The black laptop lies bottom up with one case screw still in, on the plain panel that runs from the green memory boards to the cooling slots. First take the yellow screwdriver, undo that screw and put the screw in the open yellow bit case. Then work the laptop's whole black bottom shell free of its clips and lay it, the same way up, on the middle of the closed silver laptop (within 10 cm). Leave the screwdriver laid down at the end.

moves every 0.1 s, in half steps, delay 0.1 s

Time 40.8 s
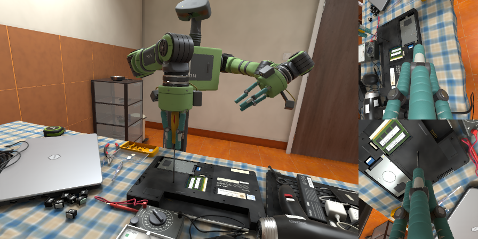C516 R500548369503600497465498406013e468501433 L555529416422562492504517598024e602503489

R500492500500500502500
R508492494506500508500
R510490492508500510500
R512494496508500510500
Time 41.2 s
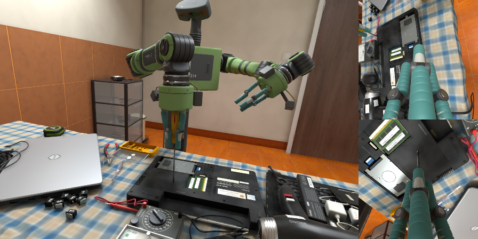C516 R500548369502600497465498406013e468501432 L555529415422562492504517598024e602503489

hold
hold
hold
hold
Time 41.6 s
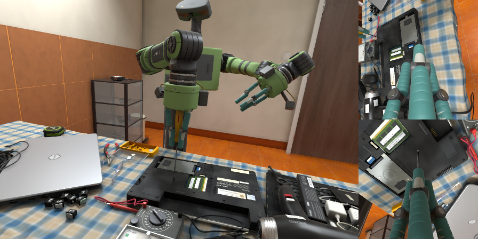C516 R502547368497600500465499406013e476498432 L555529415422562492504517598024e602503489

R500504502
R500506502
R500508502
R500510500
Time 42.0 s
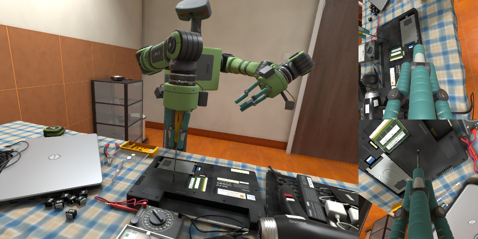C516 R502547369497600500465499406013e475498432 L555529415422562492504517598024e602503489

R500514502
R498518502
R498516502
hold
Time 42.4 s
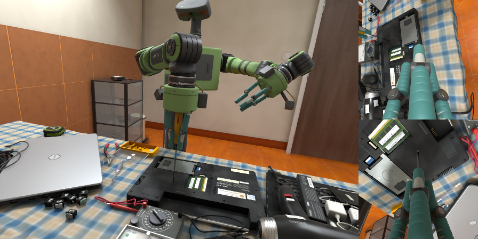C516 R501548369497600500465499406013e475499432 L555529415422562492504517598024e602503489

hold
hold
hold
hold
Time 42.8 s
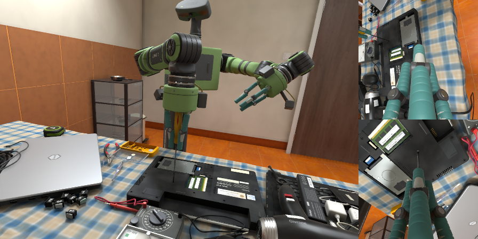C516 R501548369498600499466499406013e474499432 L555529416422562492504517598024e602503489

hold
R498516498504480500500
R498516498504460500500
R498516498504442500500
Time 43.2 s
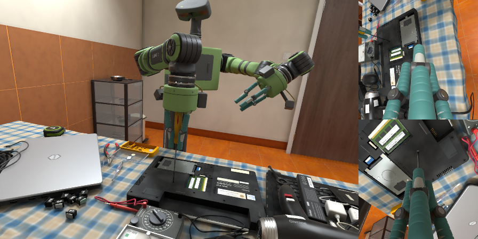C516 R501548369498600499467499406013e474499432 L555529416422562492504517598024e602503489

R498516498504434500500
R498516498504432500500
R498516498504430500500
R498516500502430500500
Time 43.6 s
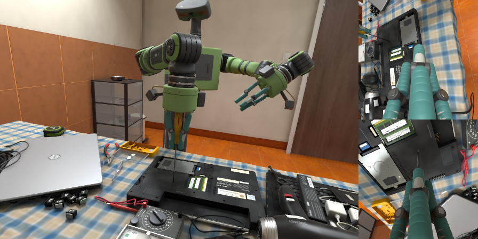C516 R501548369498600500502500400013e475499432 L555529416422562492504517598024e602503489

R498516500502432500500
R496516498502450500500
hold
R498516498
